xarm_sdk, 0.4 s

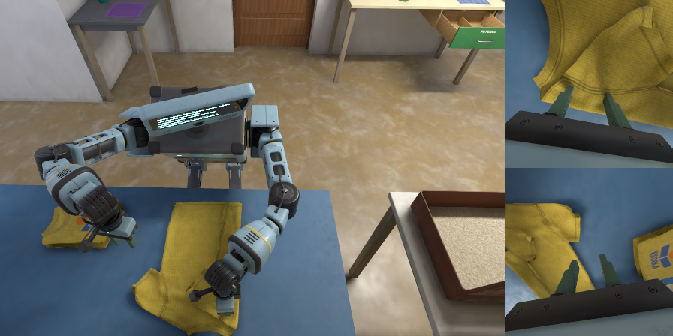R 559 -174 179, 0 0 -100, -17 -98 0, 38. L 677 132 19, 0 1 -100, -100 -7 0, 56. Base. Camera 963 212 1000, -65 -1 -76, -2 100 0
right.set_servo_cartesian([558.8, -174.5, 178.9, -179.8, 0.3, -10.1])
right.set_gripper_position(297)
left.set_servo_cartesian([676.8, 131.8, 18.8, 179.9, 0.4, -86.0])
left.set_gripper_position(433)
base.move(0.0, 0.0, 0.0)

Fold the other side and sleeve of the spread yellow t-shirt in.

right.set_servo_cartesian([558.8, -174.3, 178.9, -179.8, 0.3, -10.1])
left.set_servo_cartesian([676.9, 132.2, 61.1, 179.9, 0.5, -86.0])
left.set_gripper_position(294)
base.move(0.1, 0.0, 0.0)
